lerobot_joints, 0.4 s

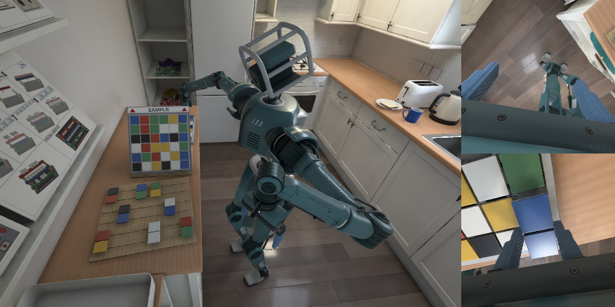R joints 94 92 -125 51 -70 67 -28, 232 -752 55, -1 0 -100, -31 -95 1, 46. L joints 124 97 -96 128 -75 114 -125, 271 401 295, 0 0 -100, 34 -94 0, 110. Torso joints 473. Base. Camera 514 714 876, -32 -72 -62, -93 37 4
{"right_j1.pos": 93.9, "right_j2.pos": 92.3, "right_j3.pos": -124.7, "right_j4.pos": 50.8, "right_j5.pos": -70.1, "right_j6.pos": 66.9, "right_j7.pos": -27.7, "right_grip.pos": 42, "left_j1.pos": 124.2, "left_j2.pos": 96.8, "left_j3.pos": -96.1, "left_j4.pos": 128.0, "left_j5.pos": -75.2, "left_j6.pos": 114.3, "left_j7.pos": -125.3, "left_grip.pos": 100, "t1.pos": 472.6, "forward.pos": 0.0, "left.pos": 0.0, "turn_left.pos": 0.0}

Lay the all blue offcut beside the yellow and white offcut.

{"right_j1.pos": 90.4, "right_j2.pos": 89.5, "right_j3.pos": -128.1, "right_j4.pos": 48.3, "right_j5.pos": -63.4, "right_j6.pos": 63.1, "right_j7.pos": -29.8, "right_grip.pos": 35, "left_j1.pos": 124.2, "left_j2.pos": 96.9, "left_j3.pos": -96.1, "left_j4.pos": 128.1, "left_j5.pos": -75.2, "left_j6.pos": 114.3, "left_j7.pos": -125.4, "left_grip.pos": 100, "t1.pos": 472.6, "forward.pos": 0.0, "left.pos": 0.0, "turn_left.pos": 0.0}
